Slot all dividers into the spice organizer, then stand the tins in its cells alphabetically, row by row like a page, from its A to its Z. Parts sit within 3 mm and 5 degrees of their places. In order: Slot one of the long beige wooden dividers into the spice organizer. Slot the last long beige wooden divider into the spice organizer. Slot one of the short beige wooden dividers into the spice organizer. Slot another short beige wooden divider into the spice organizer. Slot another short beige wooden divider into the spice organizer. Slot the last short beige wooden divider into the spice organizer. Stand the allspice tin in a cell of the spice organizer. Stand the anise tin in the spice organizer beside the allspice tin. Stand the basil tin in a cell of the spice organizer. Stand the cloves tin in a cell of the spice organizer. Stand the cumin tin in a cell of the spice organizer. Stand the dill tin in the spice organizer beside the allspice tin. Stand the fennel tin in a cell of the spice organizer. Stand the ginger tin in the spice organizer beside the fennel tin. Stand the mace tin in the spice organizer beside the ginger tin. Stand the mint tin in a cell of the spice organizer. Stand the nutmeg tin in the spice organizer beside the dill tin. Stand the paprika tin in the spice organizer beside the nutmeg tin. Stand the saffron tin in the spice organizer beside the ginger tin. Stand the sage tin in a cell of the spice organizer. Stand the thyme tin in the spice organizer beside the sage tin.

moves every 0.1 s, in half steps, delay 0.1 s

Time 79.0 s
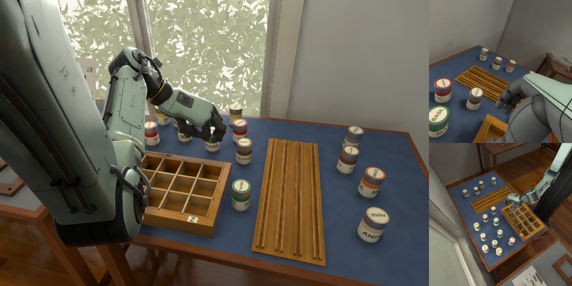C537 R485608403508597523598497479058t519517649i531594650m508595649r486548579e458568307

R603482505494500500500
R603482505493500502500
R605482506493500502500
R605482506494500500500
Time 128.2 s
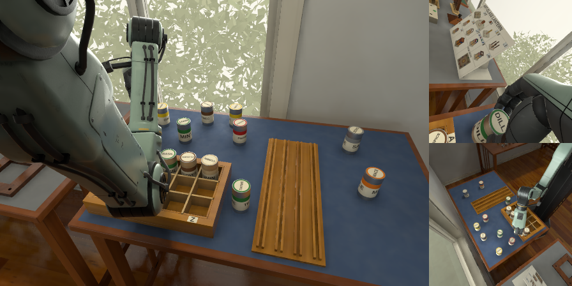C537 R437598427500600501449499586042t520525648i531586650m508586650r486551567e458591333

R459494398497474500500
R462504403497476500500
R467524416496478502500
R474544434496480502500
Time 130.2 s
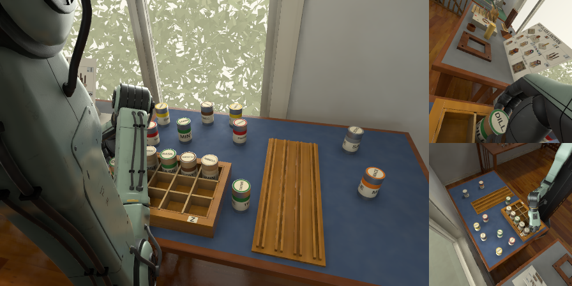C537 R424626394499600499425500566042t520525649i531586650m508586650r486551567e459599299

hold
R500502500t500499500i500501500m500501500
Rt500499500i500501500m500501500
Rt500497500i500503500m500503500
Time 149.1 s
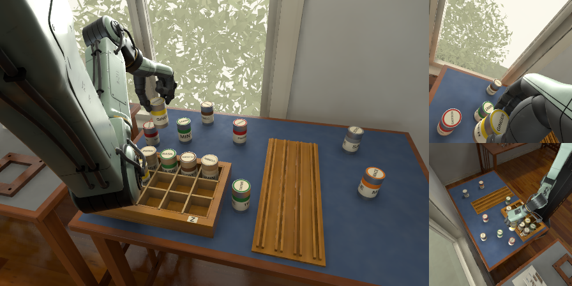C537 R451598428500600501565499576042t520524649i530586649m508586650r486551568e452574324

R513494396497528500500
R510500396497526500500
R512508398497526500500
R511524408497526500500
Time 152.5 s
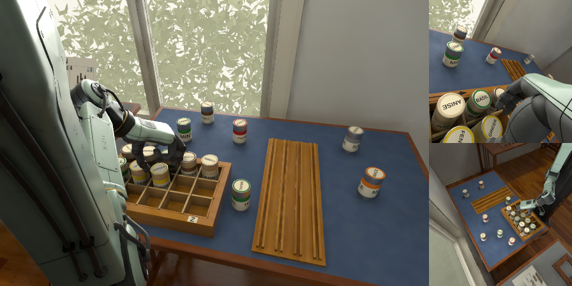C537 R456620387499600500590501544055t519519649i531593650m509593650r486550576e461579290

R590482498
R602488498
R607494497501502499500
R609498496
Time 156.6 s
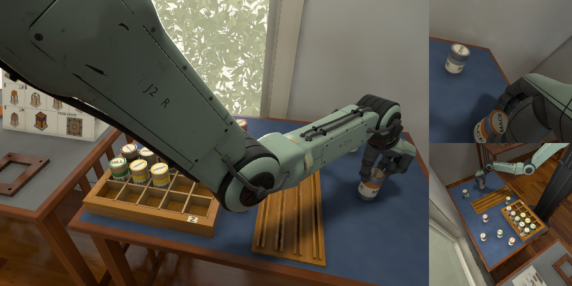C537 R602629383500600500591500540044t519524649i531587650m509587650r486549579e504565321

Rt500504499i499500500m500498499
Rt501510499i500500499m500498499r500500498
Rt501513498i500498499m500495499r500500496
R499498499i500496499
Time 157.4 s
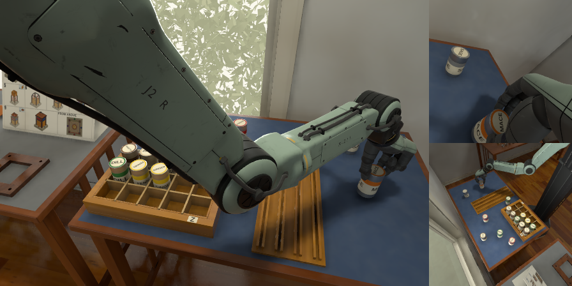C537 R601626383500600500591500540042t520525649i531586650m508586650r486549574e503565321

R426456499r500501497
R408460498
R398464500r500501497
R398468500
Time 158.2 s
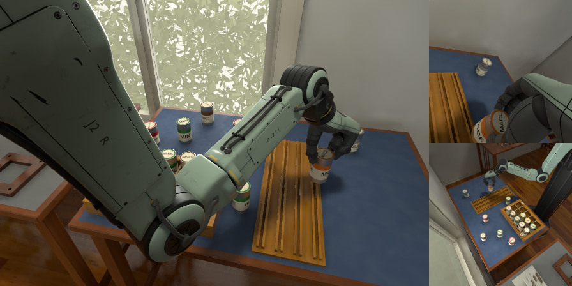C537 R561611382501600500592499540042t519525648i530586649m508586650r486551568e477577309

R395478500
R394480501
R394480501
R394480501
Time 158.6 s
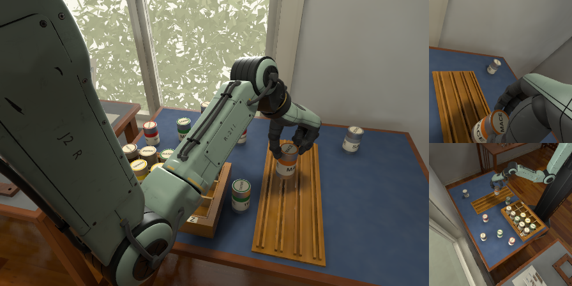C537 R538606382501600500592499540042t519525648i530586649m508586650r486552567e466579301

R394482501
R395484502
R395484502
R394482504
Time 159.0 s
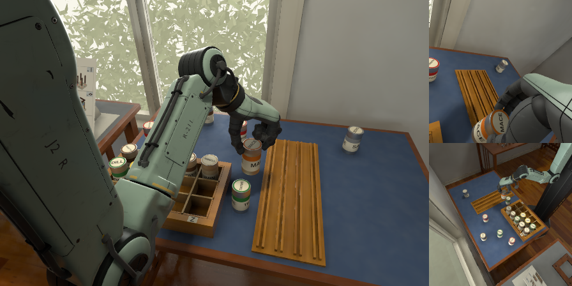C537 R518602382501600500592499540042t519525648i530586649m508586650r486552567e460579293

R393482503
R393484503
R393492503
R397502504
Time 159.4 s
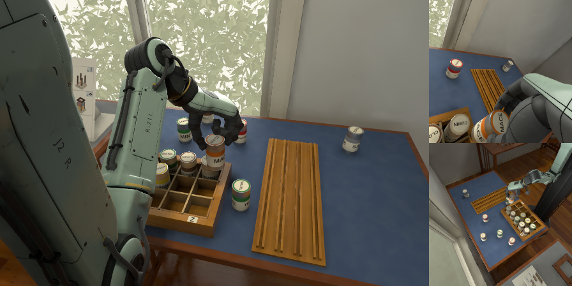C537 R491598383501600500592499540042t519525648i530586649m508586650r486552567e459579289

R408520504
R425536503
R451552503
R470562502
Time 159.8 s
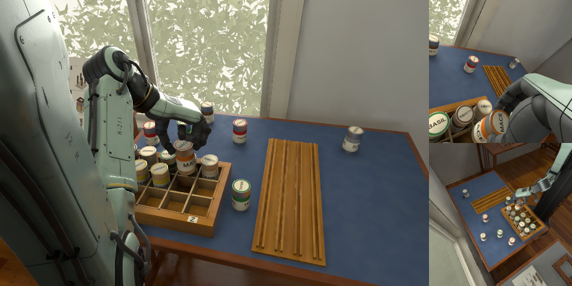C537 R473604383501600500592499540042t519525648i530586649m508586650r486552567e460579289

R486552500
R496534499
R500516500
hold
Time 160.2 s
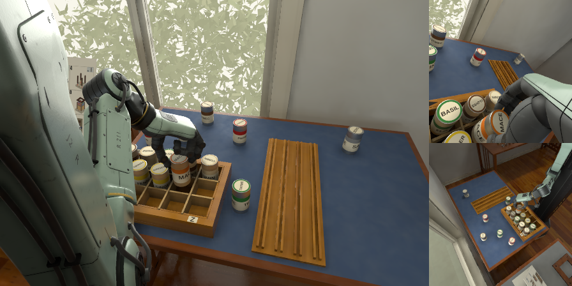C537 R471614383500600500591500540042t519525648i530586649m508586650r486552567e461579286

hold
hold
R500512500499500499500
R499526501497500497500
R499538501t501510499
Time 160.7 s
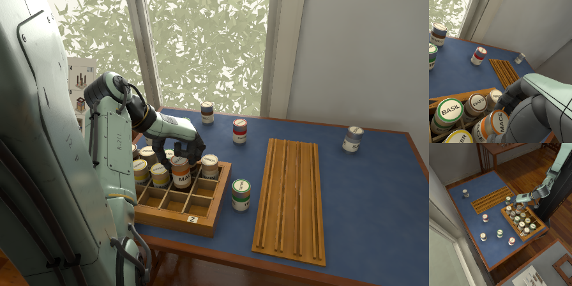C537 R471616383501600499591500540042t519525648i530586649m508586650r486552567e461579286

R499546501
R500542500
R501530499t501508499i500497500m500495499
R501516499t500503500i500499500m500498500
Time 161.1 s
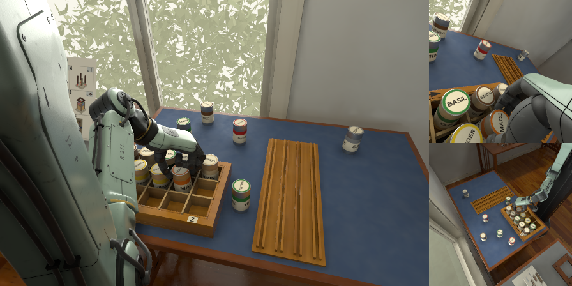C537 R470625384501600498591500540042t519525649i530586649m508586650r486552567e461579285

R500508500t499500500i500501500m500501500
Rt500499500
Ri500501500m500501500
Rt500499500i500501500m500501500
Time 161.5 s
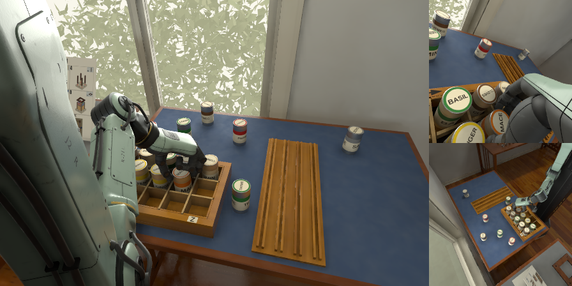C537 R471627384501600499591499540045t519523649i531587650m508588650r486552567e461579284

Rt500497500i500503500m500503500
Rm500503500
Rr500500501
R500498500r500498506
R500488500r500497508
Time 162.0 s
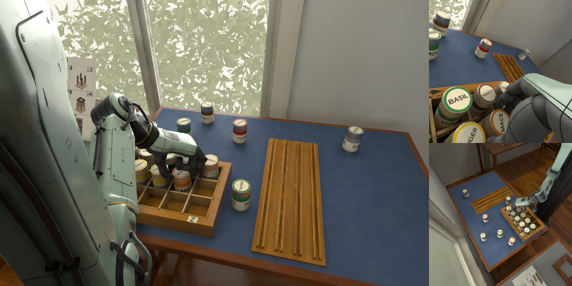C537 R470627384501600499591499540051t519521649i531590650m508591650r486552567e461579284

R500476500i500501500r500497508
R500466503r500499506
R499460513i500502501m500501500r500500504
R498462534t500497500i500504501m500504500r500500503
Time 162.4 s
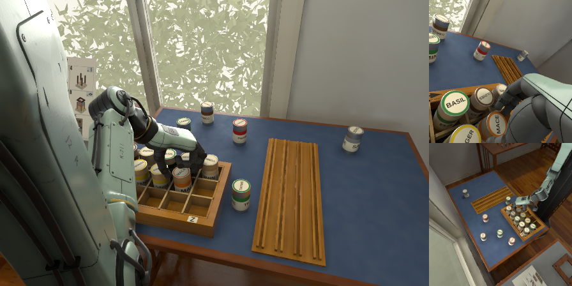C537 R470623384501600499591499540051t519521649i531591650m508591650r486548576e461579285

R497472558i500503500
R495484581
R492494595
R492498601501500501500
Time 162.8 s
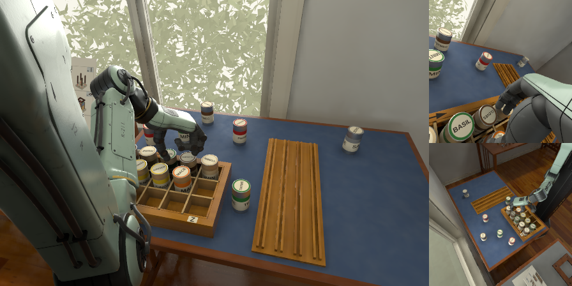C537 R470616396501600498592500540057t519518649i531594650m509595650r486548579e459579298

R492500601
R492502601
R491502599
R491504599
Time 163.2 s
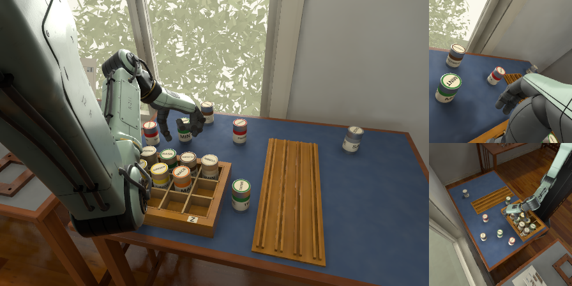C537 R468616415501600498592500540058t519518649i531594650m509595650r486548580e455576319

R491504599504500501500
R492506595
R494506585
R495508567
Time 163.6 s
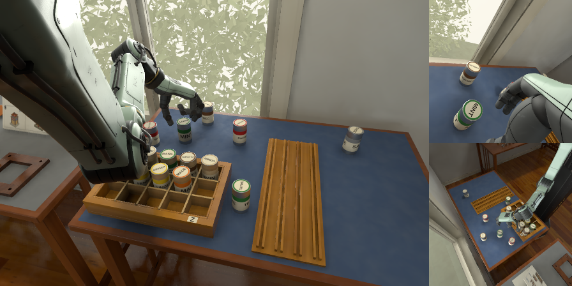C537 R466617440500600499592500540058t519518649i531594650m509595650r486548580e453568339

R495510548
R496516524
R500518506
R500512500
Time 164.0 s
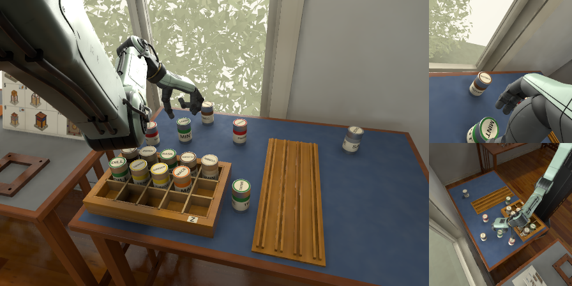C537 R465619451500600499592500540058t519518649i531594650m509595650r486548580e451562350

hold
hold
R500514497
R500528497t500503500i500498500m500498500
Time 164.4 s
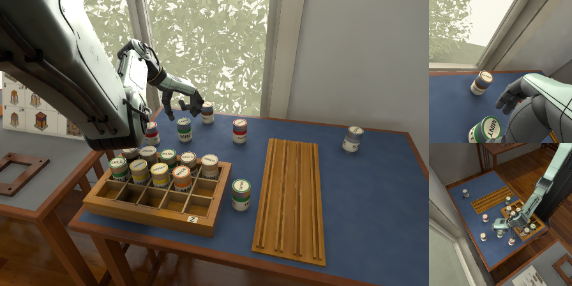C537 R465621451500600500592500540058t519518649i531594650m509595650r486548580e451562349

R500534500t500506500i500495500m500494500
R500532500i500495500
R500524500t500505500i500495500m500494500
R500516500t500504500i500495500m500494500
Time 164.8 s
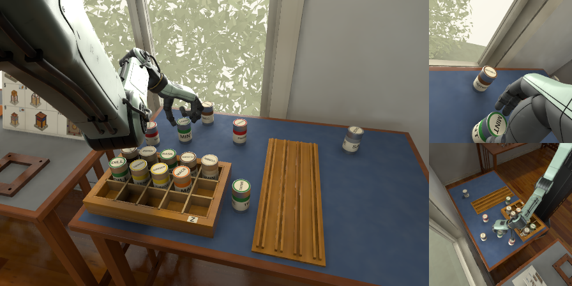C537 R465628451500600500592500540049t519522649i531590650m508590650r486548580e451562350

Rt500504500i500495500m500494500
Rt500499500i500495500m500499500
Rt501503499i500499500m500498499
Rt501508498i499499499m500496498r500501498
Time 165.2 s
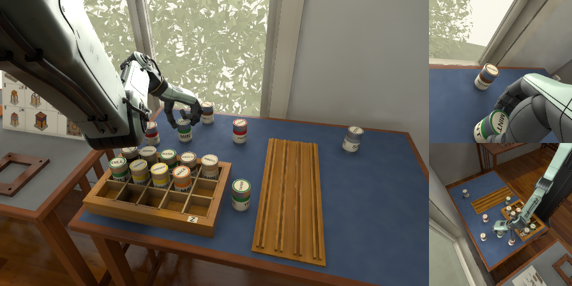C537 R465629451500600500592500540044t519523649i531586650m508586651r486548580e451562350

R499500499t501513498i499497499m500495498r500500496
R500488500
R501474499i500495499r500500497
R504454490m499494498r500500497
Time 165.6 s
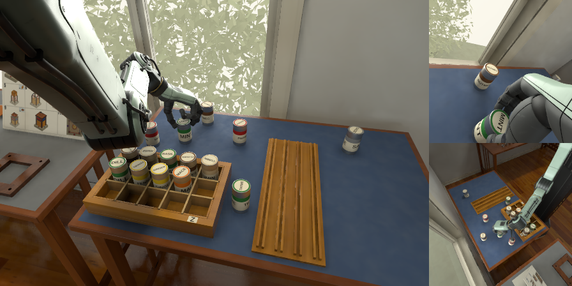C537 R465629451500600500592500540042t520525649i531586650m509586650r486548576e451562350

R507438476t500510498r500500497
R512434459r500501497
R518438443m500494499r500501497
R521442429
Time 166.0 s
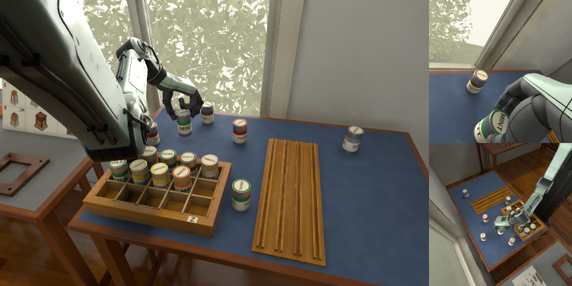C537 R467617446500600501592500540042t519525649i531586650m508586650r486549573e452566344

R525448416r500501497
R528456407
R529462406
R529468403r500501498
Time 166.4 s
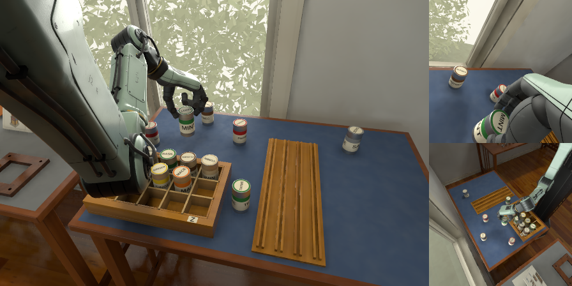C537 R472605428500600501592500540042t519525648i531586650m508586650r486550569e455573329

R529472403
R530476402
R530480402
R530490402
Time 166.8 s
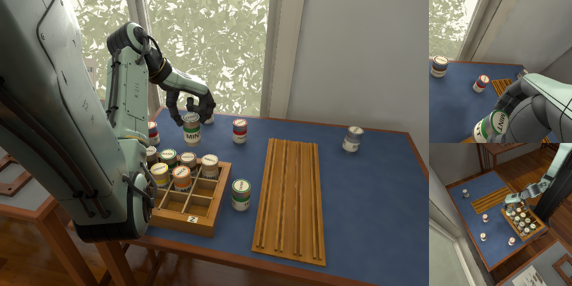C537 R478599407500600501591500540042t519525648i531586650m508586650r486551567e458578312

R529502403
R525522416
R520540433
R513556454
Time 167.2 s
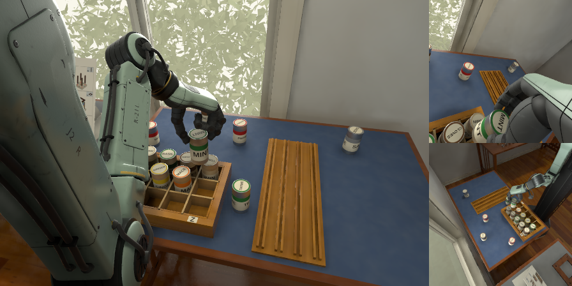C537 R484599386500600501591500540042t519525648i531586650m508586650r486551567e459579292

R507566476
R503556491
R500538497
R501520499
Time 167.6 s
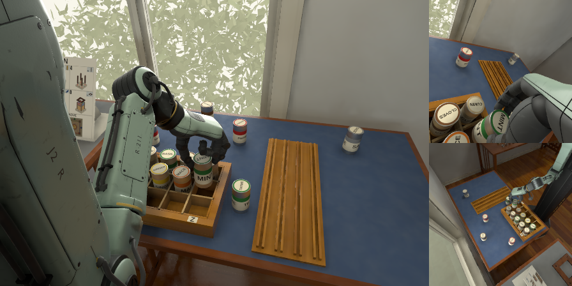C537 R486612380500600500592500540042t519525648i531586650m508586650r486551567e459578281

hold
hold
hold
R499510501499500499500
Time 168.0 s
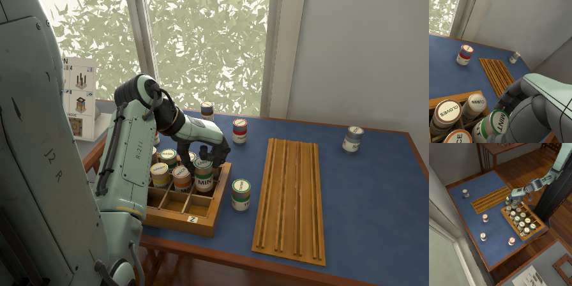C537 R486614379500600500592500540042t519525648i531586650m508586650r486551567e459578280

R497522503497500497500
R499536501
R497544500
R499542499
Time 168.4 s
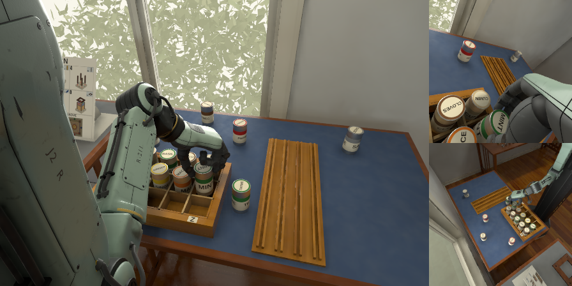C537 R486619380501600499592499540042t519525648i531586650m508586650r486551567e460578280

R500530500t500508499i499497500m500496499
R500518500t500503500i500499500m500498500
R500508500t500499500i500501500m500501500
hold
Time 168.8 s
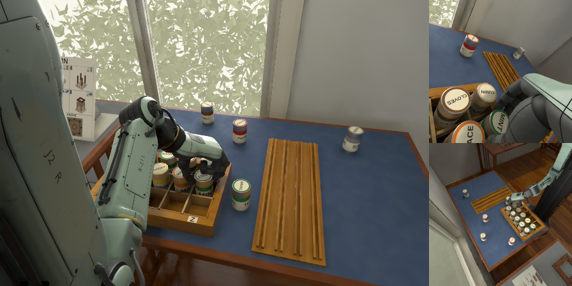C537 R486627380501600499592499540043t519524649i531586650m508586650r486551567e460578278

Rt500499500i500501500m500501500
Ri500501500m500501500
Rt500497500i500503500m500503500
Rm500503500
Rm500503500r500499501
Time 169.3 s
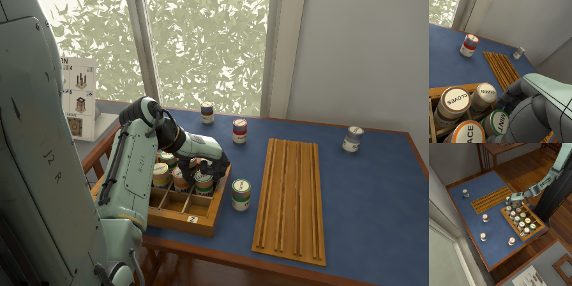C537 R486627380501600499592499540048t519522649i531589650m508589650r486551567e460578278

R500498500t501500500i500501500r500498506
R500488500i500501500r500498509
R499474501t501500500i500502500m500501499r500499509
R499462507t500497500i500504500m500503499r500499506
R500456520500498500500
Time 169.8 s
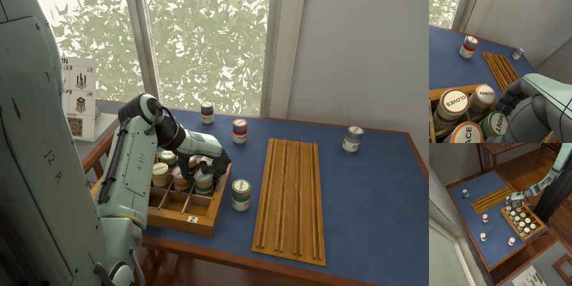C537 R486624380501600499592499540051t520521649i531591650m508592650r486549576e460578279

R500464544500490500500r500500502
R499476571500484500500
R501488592500478500500
R500494605500472500500
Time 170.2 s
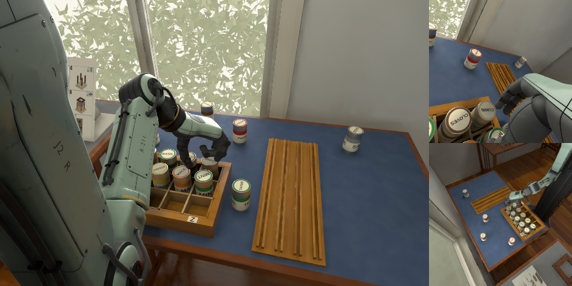C537 R486617387501600499589499545057t519518649i531594650m508594649r486548579e459579288

R498498609500470500500
R498498609501470501500
R498498609501470501500
R498500609503470500500
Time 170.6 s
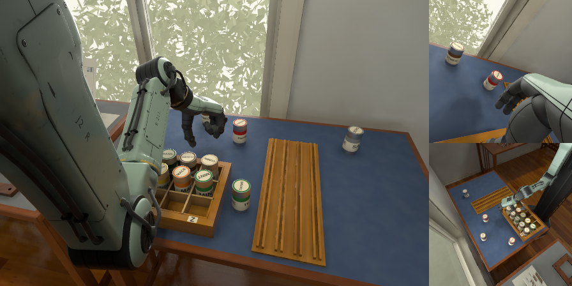C537 R485616413501600498576500564057t519518649i531594650m508594649r486549579e460578307

R498502609504470501500
R500502608504470501500
R501500609503470500500
R498500609501472501500
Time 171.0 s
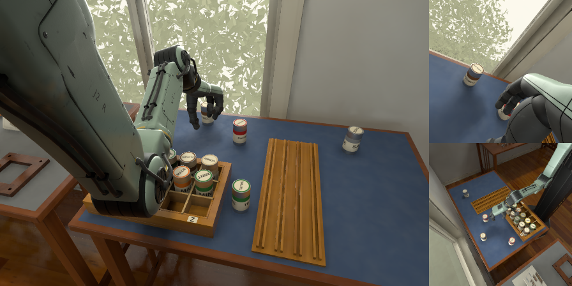C537 R485616437501600499560500580057t519518649i531594650m508594649r486549579e463574326

R498502609501472501500
R500504608503470500500
R499506596504474501500
R499506585504478501500
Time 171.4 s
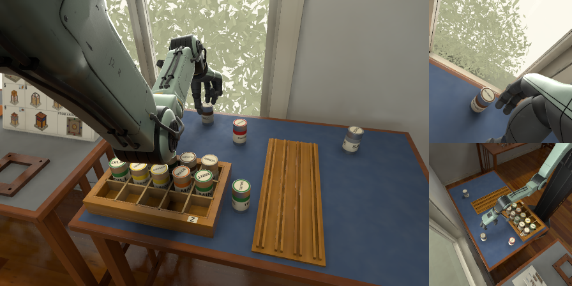C537 R485616461501600499540501591057t519518649i531594650m508594649r486549579e466564347

R500506572503484500500
R500508561501490501500
R500514541
R499520518503498500500
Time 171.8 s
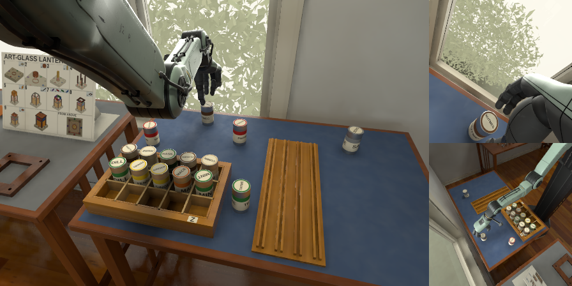C537 R485618477500600499528501596057t519518649i531594650m508594649r486549579e469551363

R499520504
hold
hold
hold
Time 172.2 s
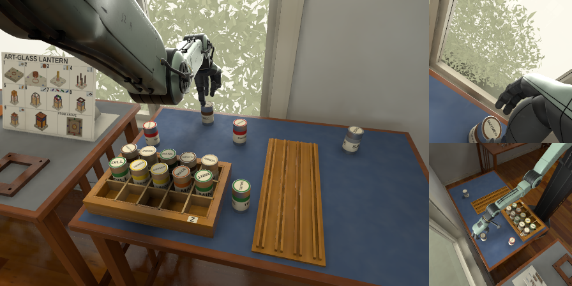C537 R485621480500600500527500596057t519518649i531594650m508594649r486549579e470548366

hold
R501514499
R503528497t500503500i500498500m500499500
R501534499t500506500i500495500m500496500
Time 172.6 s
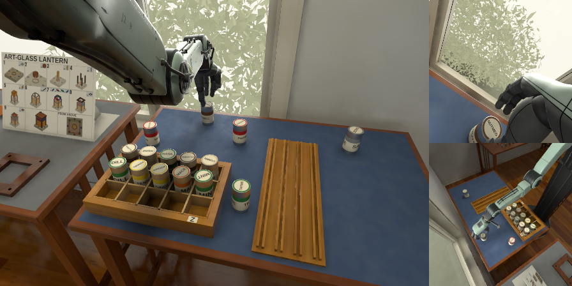C537 R485622480500600500527500596057t519518649i531594650m508594649r486549579e470548366

R500532500
R500524500t500504500i500495500m500496500
R500516500t500504500i500495500m500496500
Ri500495500m500496500
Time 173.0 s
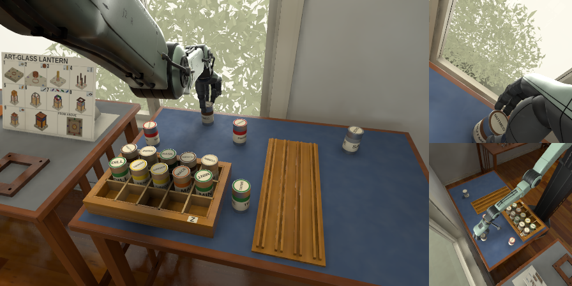C537 R485629480500600500527500596047t519523649i531589650m508590649r486549579e470546368

Rt500499500i499500500m500496500
Rm500496500
Rt500503500i499498500m501500500
Rt501508499i500496500m500499500r500500498
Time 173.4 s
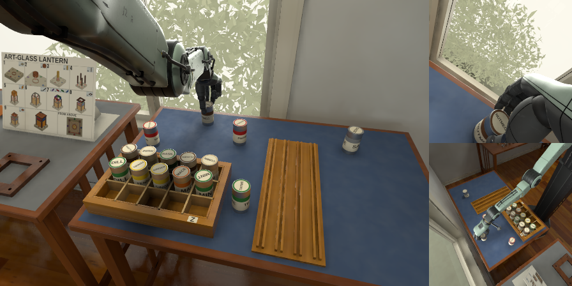C537 R485630480500600500527500596045t519523649i530587650m508586650r486549579e470546368

Rt501512498i500494499m500498499r500500496
R500498500t501511498m499496499
R499488499t501511498i499493499m500495499r500500497
R497474497r500500497
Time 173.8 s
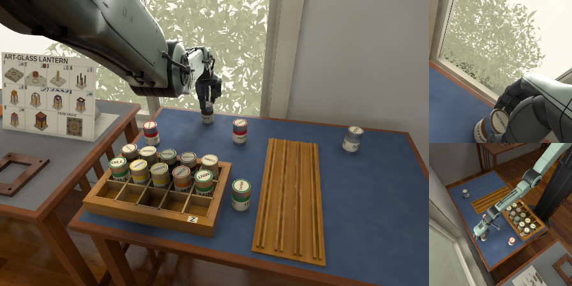C537 R485629480500600500527500596042t520525649i531586650m508587650r486549576e470546368

R493462487500498500500r500500497
R487456476500494500500r500501497
R479456467500490500500r500501497
R471462455499486501500
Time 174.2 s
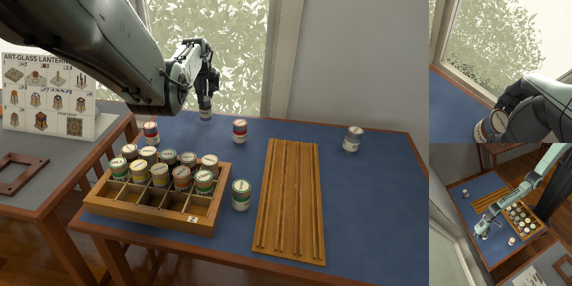C537 R483622477500600501526499597042t520525649i531586650m508586650r486549572e469552362

R465464447497482500500r500501497
R460466440499478499500
R454466429500474500500
R447468419499472501500r500501498
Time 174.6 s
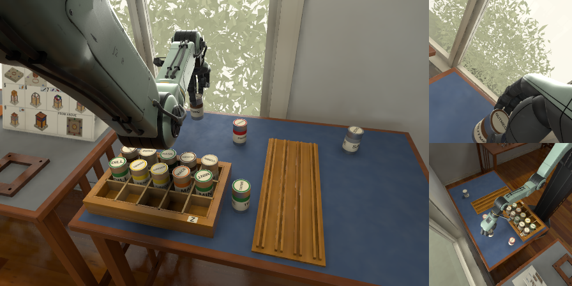C537 R475613464501600501510499599042t520525649i531586650m508586650r486550569e466562350

R443470415499470501500
R443472412497470500500
R444474411497470500500
R441476411497468503500
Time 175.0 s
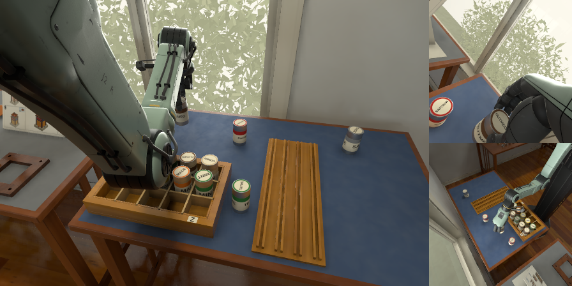C537 R463606445501600501488499599042t520525649i531586650m508586650r486551567e463571334

R440480409497468503500
R440480409497468500500
R441482408497468500500
R440482409497470503500
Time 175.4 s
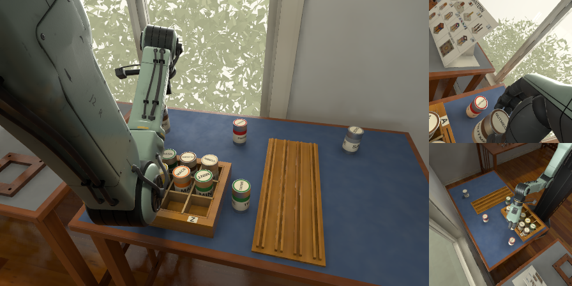C537 R450601425501600501465499594042t520525649i531586650m508586650r486551567e461576320

R440484409497470503500
R440484409497468500500
R440486407497468500500
R438492408497468500500
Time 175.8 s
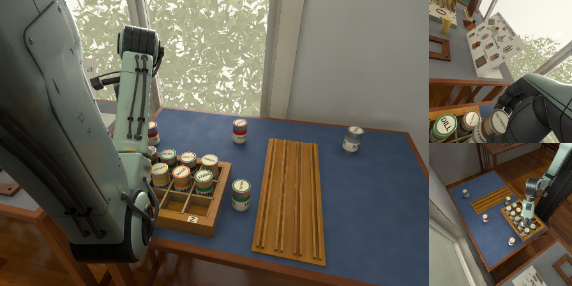C537 R437597405501600501445499583042t520525649i531586650m508586650r486551567e459578307

R440502409499470501500
R444514414497470503500
R452532426496474502500
R462550444499480501500
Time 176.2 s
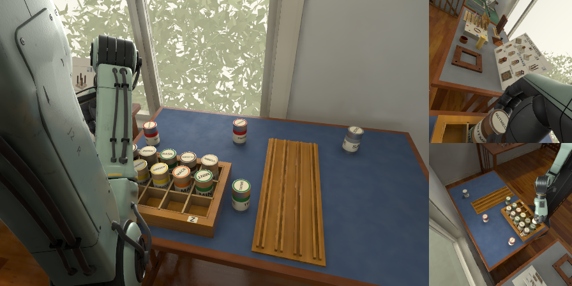C537 R424598386500600501427500569042t520525649i531586650m508586650r486551567e459579293

R477564467499488501500
R488564483499494501500
R497550494
R499532499
